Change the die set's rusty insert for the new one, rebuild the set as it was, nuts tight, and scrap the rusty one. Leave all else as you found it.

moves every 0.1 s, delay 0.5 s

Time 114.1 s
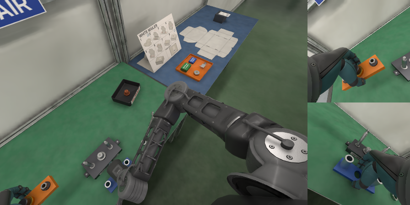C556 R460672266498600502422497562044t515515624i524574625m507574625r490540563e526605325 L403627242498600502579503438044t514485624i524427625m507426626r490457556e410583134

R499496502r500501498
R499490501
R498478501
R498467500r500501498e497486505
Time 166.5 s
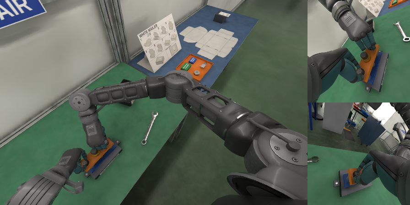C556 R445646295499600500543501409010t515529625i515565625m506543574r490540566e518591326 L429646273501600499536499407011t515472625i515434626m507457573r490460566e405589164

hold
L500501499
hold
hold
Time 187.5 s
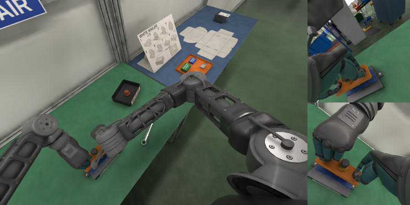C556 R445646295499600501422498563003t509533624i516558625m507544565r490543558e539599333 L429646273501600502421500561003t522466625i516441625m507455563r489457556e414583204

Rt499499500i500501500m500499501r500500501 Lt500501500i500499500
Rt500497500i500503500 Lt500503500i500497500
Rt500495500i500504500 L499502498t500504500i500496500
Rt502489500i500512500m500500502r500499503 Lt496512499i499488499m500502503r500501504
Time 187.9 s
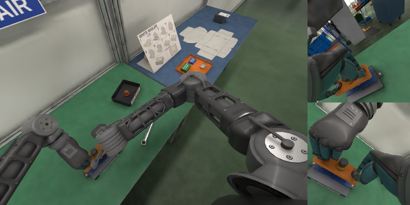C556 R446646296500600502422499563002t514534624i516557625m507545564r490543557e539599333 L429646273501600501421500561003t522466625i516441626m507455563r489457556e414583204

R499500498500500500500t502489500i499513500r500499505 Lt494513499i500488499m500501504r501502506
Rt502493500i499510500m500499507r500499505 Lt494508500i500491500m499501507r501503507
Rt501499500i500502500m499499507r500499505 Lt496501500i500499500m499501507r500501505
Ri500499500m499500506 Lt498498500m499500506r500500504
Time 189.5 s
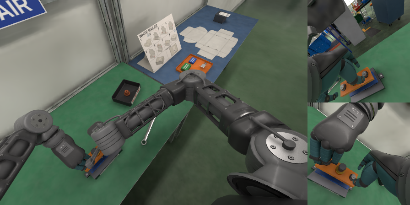C556 R445638295499600501422499563021t515522624i515572625m506543574r490541566e538596334 L429638273500600501421499561020t515478624i515429625m506457574r490460566e413579203

R503498503500498500500t500492500i500507500 L498498496500498500500t500508500i500492500
R507495506500495500500 L496495491500495500500e493495488
R514490511500490500500 L492490484500491500500e489493480
R519486515500486500500 L488485478499487500500e486493470
R523482519500484500500e542482513 L487482475500484500500e485493463
R524482519500483499500e544481511 L487482473500483499500e486493460
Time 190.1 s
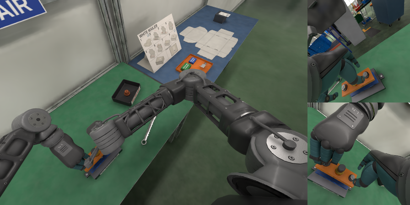C556 R445637295500600501422499563021t515522624i515572625m506543574r490541566e538596334 L429637273500600501421500561020t515478624i515428625m506457574r490460566e413579202

R524480520499482500500e545479507 L486481472500482499500
R524483520499482500500e545483504 L485483472499482500500
R524482520500483500500e542482501 L486481472499482500500
R524482520500483499500 L486482472500483500500
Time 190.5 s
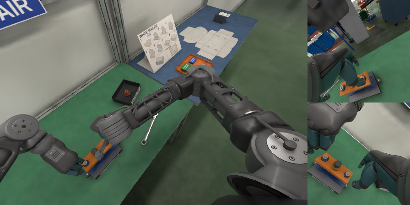C556 R451632300499600501413499550032t515514624i515579625m506543574r490541566e552591339 L425632265500600501413499548032t515485624i515421625m506457574r490460566e407576190

R523483519500483499500 L486482473500484500500
R521484517500484500500 L488484476500485499500
R516488513500488500500 L491488482500488499500
R510492509499493500500 L494493488499493500500
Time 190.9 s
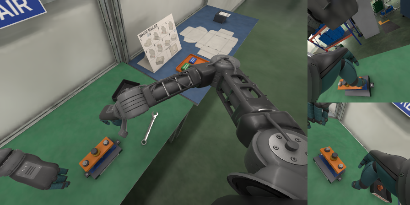C556 R462624308499600501403499526032t515514624i515579625m506543574r490541566e570583341 L419624254500600501403500524032t515486624i515421625m506457574r490460566e403572173

R504497504 L497496495499497500500
R502499502500499499500
L500500500
L500500500500500500500
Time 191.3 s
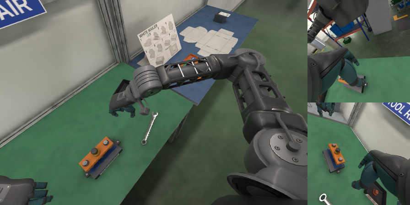C556 R471617316499600501400499503032t515514624i515579625m506543574r490541566e584578339 L414617243500600501400500501032t515486624i515421625m506457574r490460566e403571158

hold
hold
hold
hold
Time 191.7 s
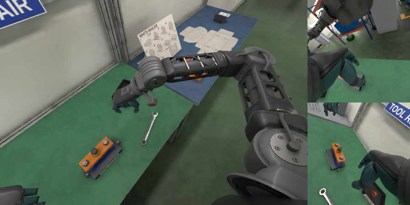C556 R473616317499600500400499498032t515514624i515579625m506543574r490541566e585577339 L413616241500600500400500497032t515486624i515421625m506457574r490460566e403571157

hold
hold
hold
hold
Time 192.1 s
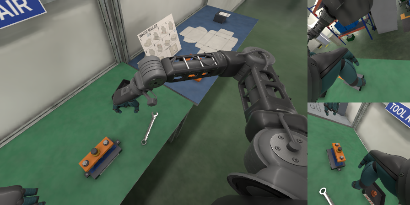C556 R473616317500600500400500499032t515514624i515579625m506543574r490541566e585577339 L413616241500600500400500497032t515486624i515421625m506457574r490460566e403571157

hold
hold
hold
hold
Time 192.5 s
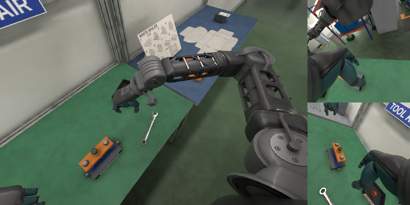C556 R473616317500600500400500499032t515514624i515579625m506543574r490541566e585577339 L413616241500600500400500497032t515486624i515421625m506457574r490460566e403571157

done
